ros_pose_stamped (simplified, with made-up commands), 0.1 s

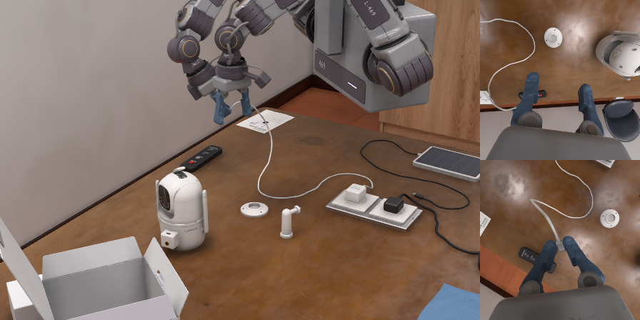R 325 -113 189, -49 15 -86, 18 98 7, 10. L 358 46 240, 0 0 -100, 96 28 0, 61. Base. Camera 873 1554 889, -30 -85 -43, -94 34 -2
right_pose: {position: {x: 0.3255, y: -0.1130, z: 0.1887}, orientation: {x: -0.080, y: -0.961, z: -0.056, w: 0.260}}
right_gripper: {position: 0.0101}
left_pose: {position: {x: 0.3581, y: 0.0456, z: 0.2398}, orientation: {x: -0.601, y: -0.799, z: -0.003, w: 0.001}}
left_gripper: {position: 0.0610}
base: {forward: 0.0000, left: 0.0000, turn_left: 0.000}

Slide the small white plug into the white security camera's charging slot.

right_pose: {position: {x: 0.3258, y: -0.1043, z: 0.1895}, orientation: {x: -0.151, y: -0.927, z: -0.097, w: 0.329}}
right_gripper: {position: 0.0054}
left_pose: {position: {x: 0.3582, y: 0.0458, z: 0.2399}, orientation: {x: -0.601, y: -0.799, z: -0.002, w: 0.001}}
